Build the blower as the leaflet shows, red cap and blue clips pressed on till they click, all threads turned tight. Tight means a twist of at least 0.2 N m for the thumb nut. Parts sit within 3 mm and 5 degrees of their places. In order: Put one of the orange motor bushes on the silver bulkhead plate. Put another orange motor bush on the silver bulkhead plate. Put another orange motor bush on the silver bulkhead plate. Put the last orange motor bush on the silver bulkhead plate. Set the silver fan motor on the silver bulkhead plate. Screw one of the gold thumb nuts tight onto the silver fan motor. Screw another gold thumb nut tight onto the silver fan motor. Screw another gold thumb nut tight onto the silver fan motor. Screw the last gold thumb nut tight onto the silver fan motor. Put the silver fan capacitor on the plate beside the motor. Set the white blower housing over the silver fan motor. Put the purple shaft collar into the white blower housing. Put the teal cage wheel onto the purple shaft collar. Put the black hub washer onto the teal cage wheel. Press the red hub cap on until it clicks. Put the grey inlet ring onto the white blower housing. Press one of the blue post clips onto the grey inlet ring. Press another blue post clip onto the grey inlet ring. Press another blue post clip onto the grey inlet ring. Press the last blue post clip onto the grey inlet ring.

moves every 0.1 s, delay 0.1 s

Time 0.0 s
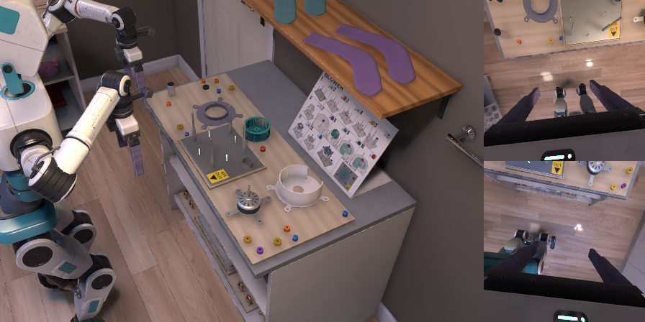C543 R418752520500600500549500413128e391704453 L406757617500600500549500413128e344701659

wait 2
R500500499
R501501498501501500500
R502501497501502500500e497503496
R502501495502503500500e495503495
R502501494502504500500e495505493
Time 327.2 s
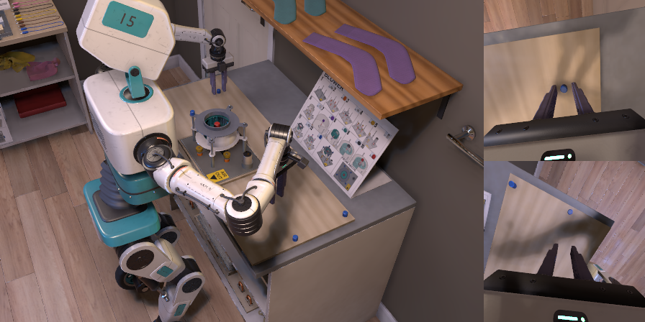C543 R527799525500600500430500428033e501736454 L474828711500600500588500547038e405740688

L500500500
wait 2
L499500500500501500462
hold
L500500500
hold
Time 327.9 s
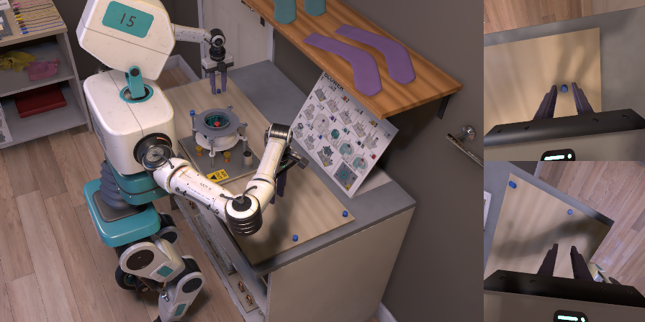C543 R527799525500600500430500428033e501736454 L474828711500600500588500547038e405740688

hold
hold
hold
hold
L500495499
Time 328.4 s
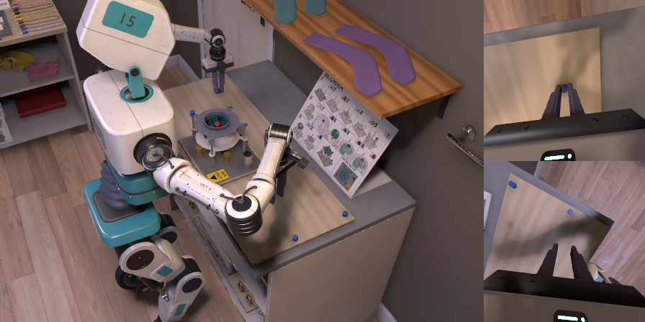C543 R527799525500600500430500428033e501736454 L474828711500600500588500547017e405740688

L501487498
L502479491
L504474478
L506472468
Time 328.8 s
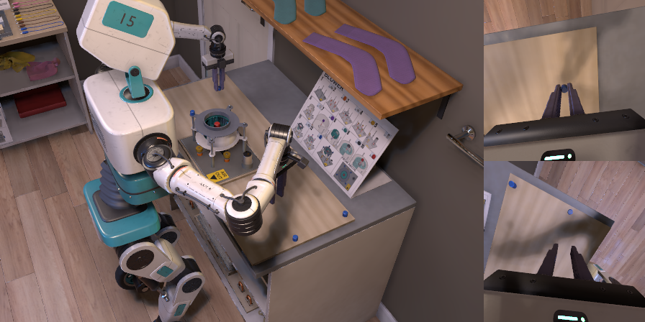C543 R527799525500600500430500428033e501736454 L475820706500600500588500547017e403737689

L507473461
L508474457e502483497
L508474455
L508474455
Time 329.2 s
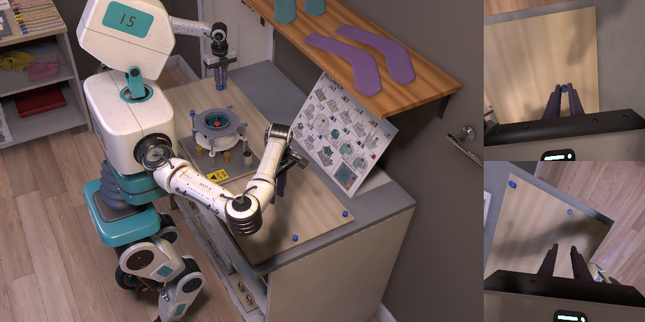C543 R527799525500600500430500428033e501736455 L478808688500600501588499547017e404730688

L508474456
L509474456
L509474456
L508475456
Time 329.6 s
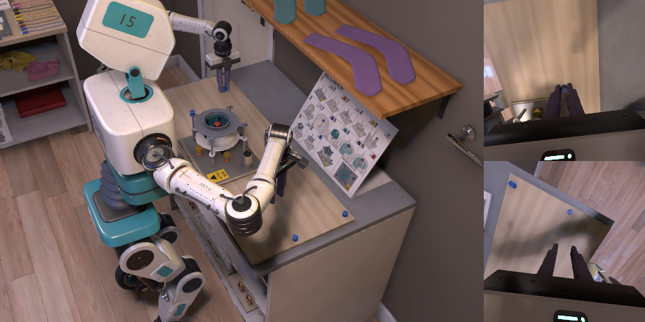C543 R527799525500600500430500428033e501736455 L482798671500600501588500547017e407726686

L508474456
L508475456e518482488
L509477455e520482486
L508485458e520487486
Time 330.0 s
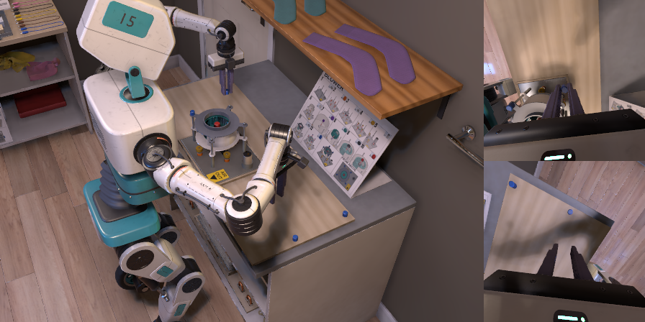C543 R527799525500600500430500428033e501736455 L486786649500600500588500547017e417717680

L507497464e517493489
L505506475
L502511488
L501510496
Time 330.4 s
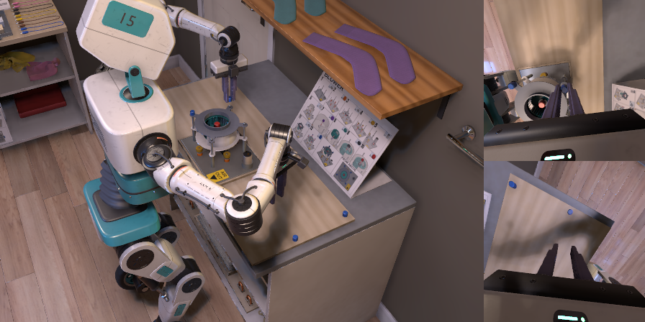C543 R527799525500600500430500428033e501736455 L488787638500600500588500547017e423716676

L500505499
L500502500
hold
hold
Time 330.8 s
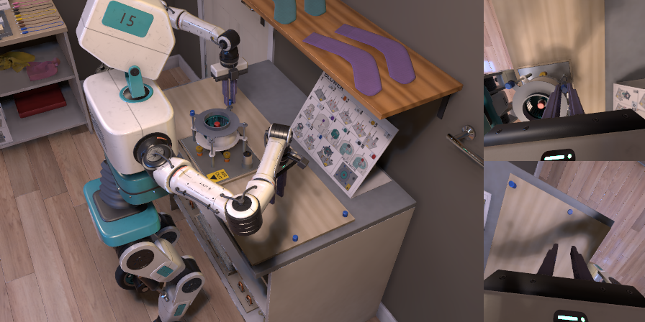C543 R527799525500600500430500428033e501736454 L488788638500600500588500547017e424717676

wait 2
L500502500
L500505501
L500506501
L500506500
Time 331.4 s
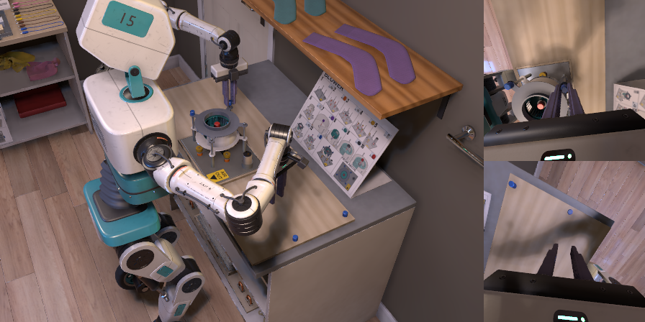C543 R527799525500600500430500428033e501736454 L488790638500600500588500547017e424718677

L500506499
L500505500
L500503500
hold
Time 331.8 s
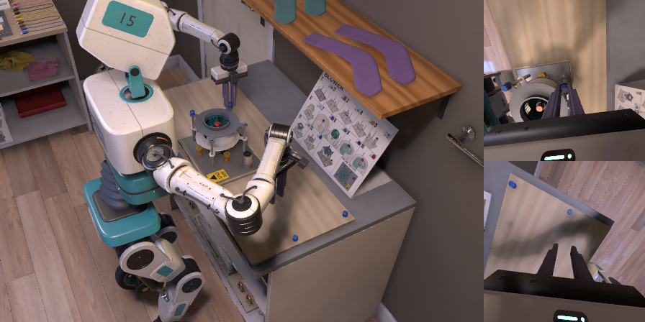C543 R527799525500600500430500428033e501736454 L488792638500600500588500547017e424718677

L500500500
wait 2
L500503500
L500506500
L500508500
L500510500
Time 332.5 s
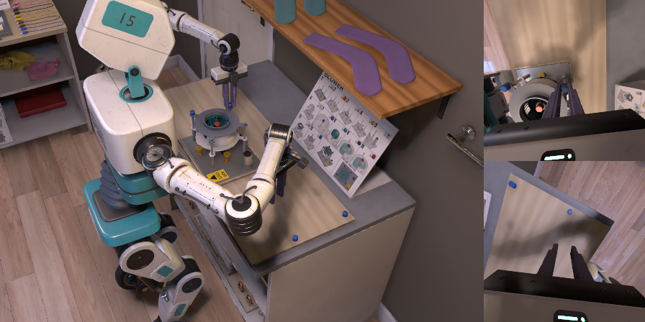C543 R527799525500600500430500428033e501736454 L488792638500600500588500547017e424719677

hold
hold
L500506500
L500502500
L500500500
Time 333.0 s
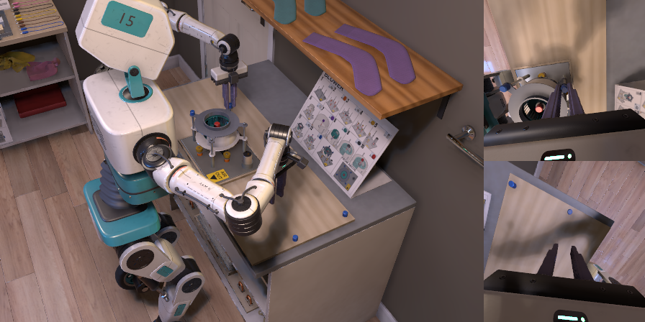C543 R527799525500600500430500428033e501736454 L488792638500600500588500547017e424719677

L500498500
L500497500
hold
hold
L500500500
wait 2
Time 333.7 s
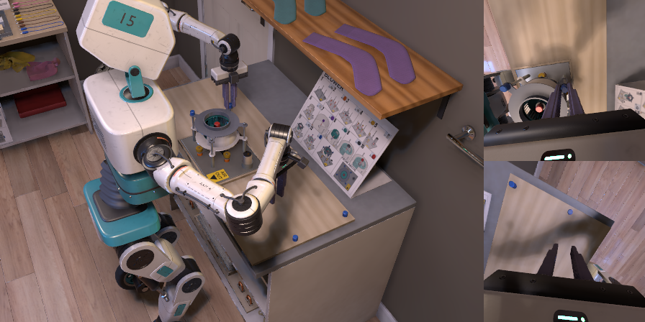C543 R527799525500600500430500428033e501736454 L488792638500600500588500547017e424719677

hold
R500500500500500500506 L500500500500500500512
hold
hold
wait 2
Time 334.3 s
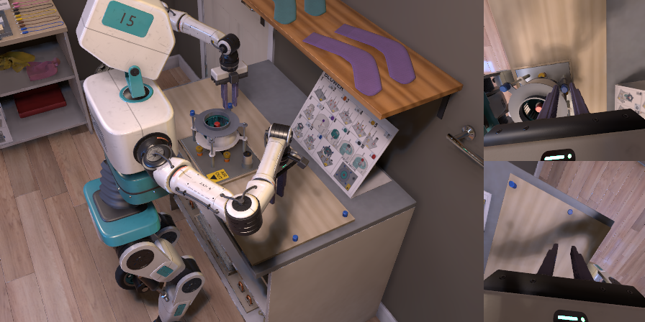C543 R527799525500600500430500428039e501736454 L488792638500600500588500547029e424719677

hold
R501499498 L499496500
R504495495 L499486501
R510497489 L497479505
R517511481 L492478517
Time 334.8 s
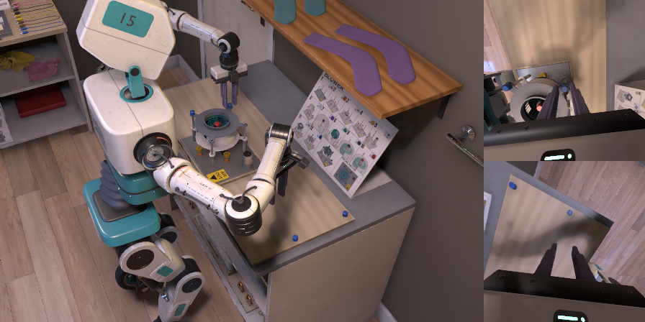C543 R528797523500600500431500428039e500736453 L488788639500600500588500547029e423717677

R522525475 L485486529
R525532473 L481498537
R524532474 L479509541
R520529477 L478515542e466512515
